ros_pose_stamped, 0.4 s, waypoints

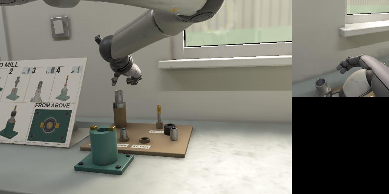R 664 -113 969, 58 51 -64, 66 -75 0, 53, tips 13 6 105, 20 70 105, 5 72 105, -9 34 56. Base. Camera -113 -314 1051, 97 16 -17, 16 -99 -4
pose: {position: {x: 0.6643, y: -0.1131, z: 0.9694}, orientation: {x: -0.848, y: -0.318, z: -0.396, w: 0.151}}
gripper: {position: 0.0528}
thumb: {thumb_x: 0.0128, thumb_y: 0.0058, thumb_z: 0.1046}
index: {index_x: 0.0198, index_y: 0.0704, index_z: 0.1054}
middle: {middle_x: 0.0054, middle_y: 0.0720, middle_z: 0.1053}
ring: {ring_x: -0.0086, ring_y: 0.0340, ring_z: 0.0555}
base: {forward: 0.0000, left: 0.0000, turn_left: 0.000}

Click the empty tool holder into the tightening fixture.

pose: {position: {x: 0.6956, y: -0.0864, z: 0.9154}, orientation: {x: -0.866, y: -0.267, z: -0.404, w: 0.128}}
gripper: {position: 0.0377}
thumb: {thumb_x: 0.0128, thumb_y: 0.0115, thumb_z: 0.1046}
index: {index_x: 0.0197, index_y: 0.0671, index_z: 0.1053}
middle: {middle_x: 0.0054, middle_y: 0.0674, middle_z: 0.1053}
ring: {ring_x: -0.0076, ring_y: 0.0340, ring_z: 0.0555}
base: {forward: 0.0001, left: 0.0000, turn_left: 0.000}
